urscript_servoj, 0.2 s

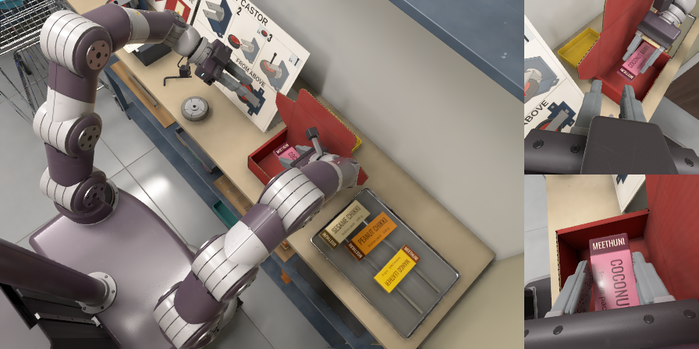R joints 2 40 15 85 -122 -54 -128, 531 -54 115, 7 68 -73, 99 -10 0, 51. L joints 16 26 -1 107 -112 -60 57, 521 131 267, 36 -74 -57, -90 -44 0, 26. Torso joints 708. Base. Camera 104 -296 1073, 31 25 -92, 71 -71 5
servoj([0.0408, 0.7012, 0.2646, 1.4791, -2.1303, -0.9453, -2.2383]) # right
rq_move(117) # right
servoj([0.2727, 0.4524, -0.0103, 1.8655, -1.9494, -1.0527, 0.9890]) # left
rq_move(185) # left
set_torso([0.708])
set_base([0.000, 0.000, 0.0000])

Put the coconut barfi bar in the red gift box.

servoj([0.0197, 0.7210, 0.2555, 1.4526, -2.1394, -0.9616, -2.2339]) # right
rq_move(144) # right
servoj([0.2731, 0.4525, -0.0103, 1.8655, -1.9495, -1.0539, 0.9885]) # left
set_base([0.000, 0.000, 0.0002])
